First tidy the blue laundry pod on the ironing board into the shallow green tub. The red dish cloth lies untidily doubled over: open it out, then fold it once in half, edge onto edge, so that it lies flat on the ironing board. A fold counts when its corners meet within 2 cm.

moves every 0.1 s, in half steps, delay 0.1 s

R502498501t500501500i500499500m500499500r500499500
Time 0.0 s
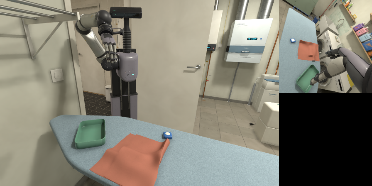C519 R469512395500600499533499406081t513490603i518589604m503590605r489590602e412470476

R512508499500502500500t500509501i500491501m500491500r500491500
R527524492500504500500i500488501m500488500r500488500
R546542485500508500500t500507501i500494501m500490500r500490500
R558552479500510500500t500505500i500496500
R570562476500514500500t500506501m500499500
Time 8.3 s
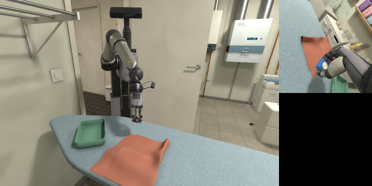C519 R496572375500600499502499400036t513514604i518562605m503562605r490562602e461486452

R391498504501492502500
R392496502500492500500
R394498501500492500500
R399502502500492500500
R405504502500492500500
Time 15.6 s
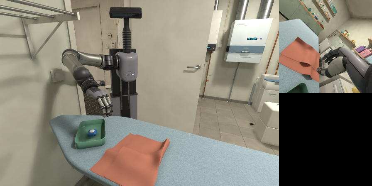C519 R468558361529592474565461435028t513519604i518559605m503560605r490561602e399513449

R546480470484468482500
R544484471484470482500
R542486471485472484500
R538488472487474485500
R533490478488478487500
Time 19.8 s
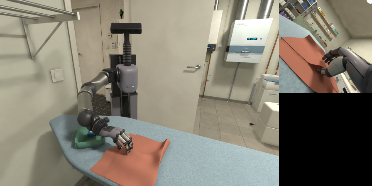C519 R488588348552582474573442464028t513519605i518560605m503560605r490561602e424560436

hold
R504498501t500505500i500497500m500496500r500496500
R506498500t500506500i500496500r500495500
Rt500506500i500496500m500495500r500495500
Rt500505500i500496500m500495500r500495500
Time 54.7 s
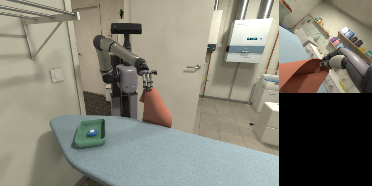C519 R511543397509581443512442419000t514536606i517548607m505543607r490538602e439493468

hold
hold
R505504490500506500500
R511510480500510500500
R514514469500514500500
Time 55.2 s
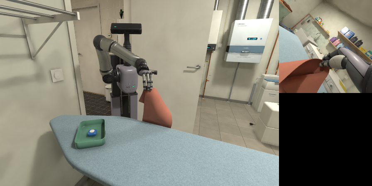C519 R511543396509581443511442419000t514536606i517548607m505543607r490538602e439493468

R517516464500516500500
R518520462500518500500
R518522462498520501500
R518524462498518501500
R514526463496516501500
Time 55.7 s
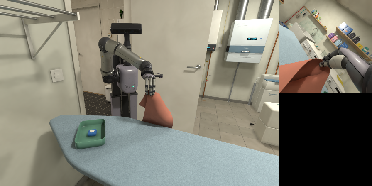C519 R514547389502582442502442418000t515536606i517548607m505543607r490538602e449496464

R507528460496512501500
R498530457494508502500
R489530453494506500500
R479530450494504500500e504528470
R472532448494504500500
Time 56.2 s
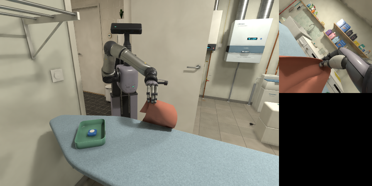C519 R514553380496580440495440420000t515536606i517548607m505543607r490538602e457502459

R468532445492506500500
R466532445492506500500
R468530447492506500500
R469528449492504500500
R469526449
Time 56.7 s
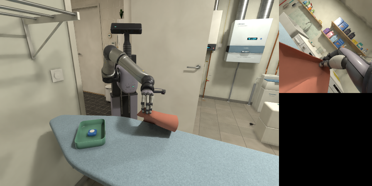C519 R508560368494577437492436423000t515536606i517548607m505543607r490538602e457508453

R471526448494500502500
R472526448494500502500
R472524448492500502500
R473522449492500500500
R474520451492500500500
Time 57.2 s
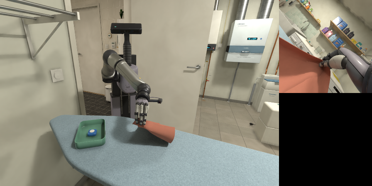C519 R502566357492574433492433426000t515536606i517548607m505543606r490538602e457514448

R474518453494500500500
R475516455494500502500
R475514457494500502500
R476512459494500500500
R476510461494500500500
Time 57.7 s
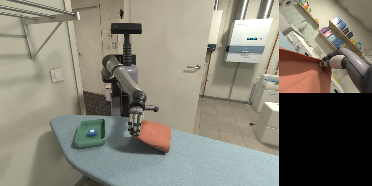C519 R496570346492571430492430429000t515536606i517548607m505543606r490538602e456521444

R479508464
R483506470496500501500
R488504481
hold
R498498499
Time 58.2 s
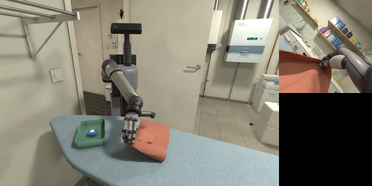C519 R492572339492569428492428431000t515536606i517548607m505542606r490538602e456526441

hold
hold
hold
hold
hold
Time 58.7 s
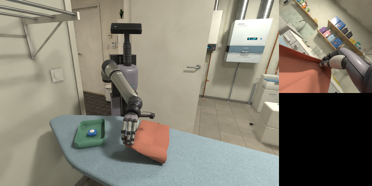C519 R492572338492569428492428431000t515536606i517548607m505543606r490538602e456527441

hold
R503496503
hold
hold
hold
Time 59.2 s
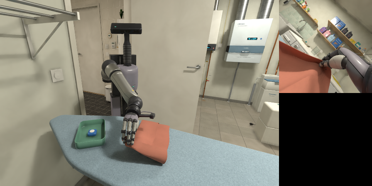C519 R492572338492569428492428431000t515536606i517548607m505543606r490538602e456527441

hold
hold
hold
hold
hold
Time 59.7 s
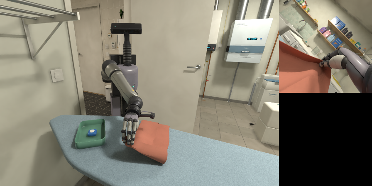C519 R492572338492569428492428431000t515536606i517548607m505543606r490538602e456527441

hold
hold
hold
hold
hold
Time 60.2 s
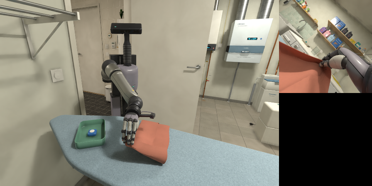C519 R492572338492569428492428431000t515536606i517548607m505543606r490538602e456527441

hold
hold
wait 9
R495504497
R491508490498498501500
R487514483496498501500
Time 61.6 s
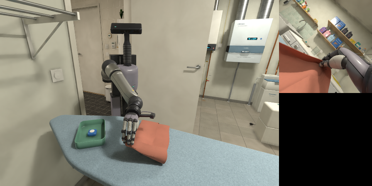C519 R492572338492569428492428431000t515536606i517548607m505543606r490538602e456527441

R484514480
R483516476496498499500
R481516476496498499500
R480516474494498500500
R480518474
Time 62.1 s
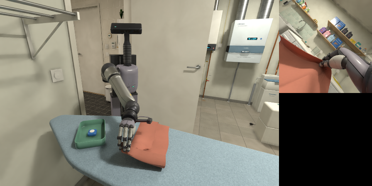C519 R488575334493567427493426433000t515536606i517548607m505543606r490538602e455532439

R480520473496498501500
R480518473496498501500
R482518474496498501500
R483516476496498499500
R486512479496498499500
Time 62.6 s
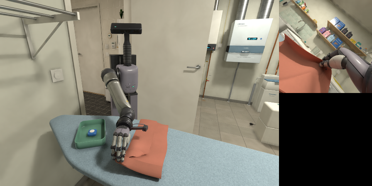C519 R484580327493565425494424435000t515536606i517548607m505542606r490538602e455539437

R487510483496498501500
R491506490
hold
R498498501498500501500
R501496502
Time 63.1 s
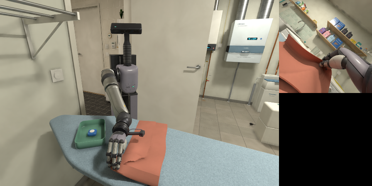C519 R482582324494564423495423436000t515536606i517548607m505542606r490538602e455545436

hold
hold
hold
hold
hold
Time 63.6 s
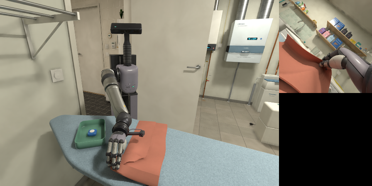C519 R481582324494564423495423437000t515536606i517548607m505542606r490538602e455545436

R504498499
R506500498
R509502495
R510502497
hold
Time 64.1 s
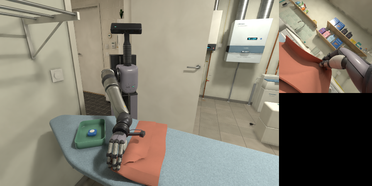C519 R482582323494564423495423436000t515536606i517548607m505542606r490538602e456547436

hold
hold
hold
hold
Rt502532484i499480491m499492495r499503501
Rt500511495i500498498m498508499r498516502
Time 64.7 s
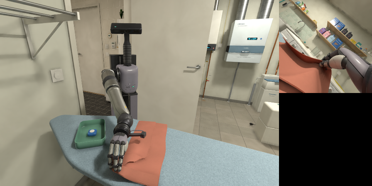C519 R483583323494564423495423437000t515536606i517548607m505543606r490538602e457549436

Rt498483500i501516500m499525500r499530501
Rt498469499i501525499m500528500r500528500
Rt499467499i500522499m501521499r501516499
Rt500480498i500513498m501511498r502509498
Rt500493499m500504499r501506499
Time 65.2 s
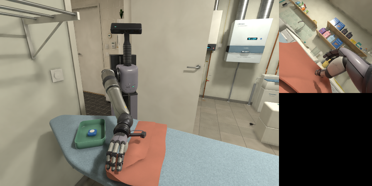C519 R483583323494564423495423437051t513508605i518571606m503572606r489570603e457549437

hold
R501496502
R502492501
R503484503502500499500
R504474505
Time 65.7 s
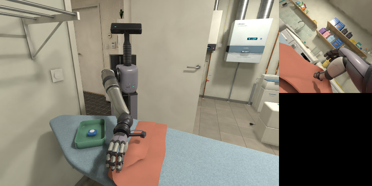C519 R483582322494564423495423437057t513505604i518574605m503574605r489575603e457549437

R505462509506502498500
R508450514510502499500
R512442521516504499500
R516440527520506498500
R518448532524506497500
